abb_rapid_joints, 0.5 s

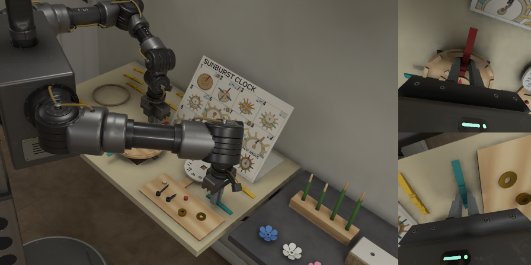R joints 90 29 -122 89 -58 0 41, 538 -265 14, 0 0 -100, -94 -33 0, 13. L joints 87 15 -109 101 -72 -6 17, 470 108 51, 0 0 -100, 35 -94 0, 21. Torso joints 755. Base. Camera -76 -1122 1138, 40 66 -63, 89 -44 10
T_ROB_R: MoveAbsJ [89.8,29.1,-122.0,89.4,-57.7,0.2,40.8], vmax, fine, tool0;
T_ROB_R: g_MoveTo 13.1;
T_ROB_L: MoveAbsJ [87.1,14.6,-108.5,101.5,-71.6,-6.3,16.9], vmax, fine, tool0;
T_ROB_L: g_MoveTo 21.2;
Set_torso [755.4];
Set_base [0.0,0.0,0.0];

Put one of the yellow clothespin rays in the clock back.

T_ROB_R: MoveAbsJ [96.5,28.9,-120.2,97.4,-62.0,2.0,48.0], vmax, fine, tool0;
T_ROB_R: g_MoveTo 7.0;
T_ROB_L: MoveAbsJ [91.9,18.1,-110.5,104.8,-70.1,-3.1,23.8], vmax, fine, tool0;
Set_torso [754.4];
